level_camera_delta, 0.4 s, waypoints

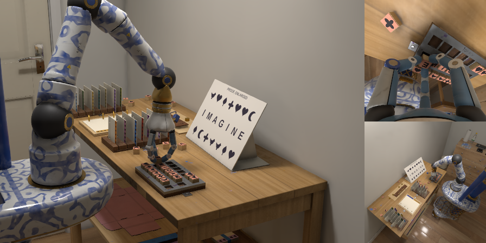R -78 632 1580, -8 99 -10, 47 -5 -88, 20, tips 0 -17 145, 16 8 146, -17 8 145. Base. Camera 679, 0 31 95, 100 0 0

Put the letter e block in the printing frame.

R500509502501501492485t500502499i488497495m511498496 B500500500
